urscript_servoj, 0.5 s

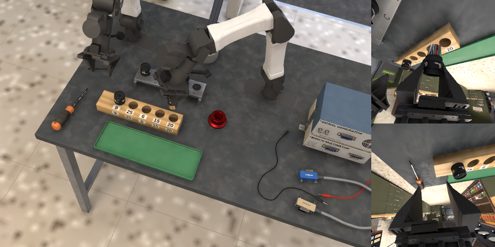R joints 10 -14 121 41 90 1, 357 -248 117, 53 9 -85, -16 99 1, 60. L joints 46 12 95 46 92 3, 343 17 114, 35 -30 -89, 67 74 1, 37. Camera 1073 329 1181, -52 -18 -84, -43 90 8
servoj([0.1709, -0.2434, 2.1112, 0.7098, 1.5677, 0.0117]) # right
rq_move(51) # right
servoj([0.7955, 0.2069, 1.6526, 0.8031, 1.6078, 0.0471]) # left
rq_move(130) # left

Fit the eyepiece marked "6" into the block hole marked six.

servoj([0.8506, 0.5887, 1.1212, 1.0061, 1.5850, 0.0152]) # left
rq_move(164) # left
